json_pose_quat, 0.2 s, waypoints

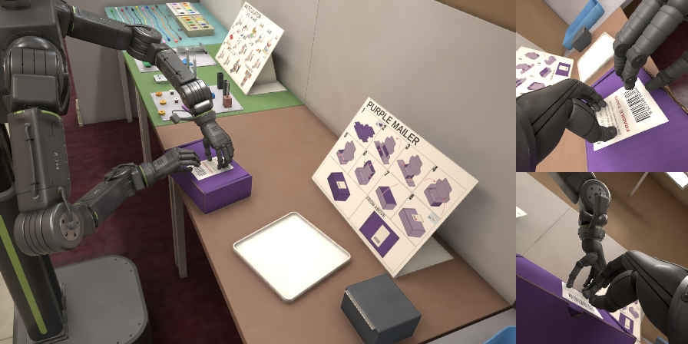R 395 -159 109, 86 13 -50, 50 -1 87, 20, tips 12 21 104, 18 54 105, 4 54 105, -10 55 102, -23 57 92. L 468 -142 87, 4 2 -100, -36 93 0, 36, tips 13 -15 105, 17 -64 105, 3 -65 105, -10 -64 102, -23 -66 92. Base. Camera 152 -1111 807, 34 73 -59, 92 -38 6
{"right": {"position": [0.395, -0.159, 0.109], "rotation": [0.310, 0.589, 0.633, 0.395], "gripper": 0.020, "thumb": [0.012, 0.021, 0.104], "index": [0.018, 0.054, 0.105], "middle": [0.004, 0.054, 0.105], "ring": [-0.010, 0.055, 0.102], "little": [-0.023, 0.057, 0.092]}, "left": {"position": [0.468, -0.142, 0.087], "rotation": [0.020, -0.184, 0.983, 0.005], "gripper": 0.036, "thumb": [0.013, -0.015, 0.105], "index": [0.017, -0.064, 0.105], "middle": [0.003, -0.065, 0.105], "ring": [-0.010, -0.064, 0.102], "little": [-0.023, -0.066, 0.092]}, "base": [0.000, 0.000, 0.000]}

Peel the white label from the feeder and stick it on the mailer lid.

{"right": {"position": [0.396, -0.159, 0.108], "rotation": [0.309, 0.589, 0.634, 0.394], "gripper": 0.018, "thumb": [0.012, 0.024, 0.105], "index": [0.018, 0.053, 0.105], "ring": [-0.010, 0.056, 0.102], "little": [-0.023, 0.056, 0.092]}, "left": {"position": [0.469, -0.141, 0.081], "rotation": [0.019, -0.185, 0.983, 0.011], "gripper": 0.038, "index": [0.018, -0.066, 0.106]}}
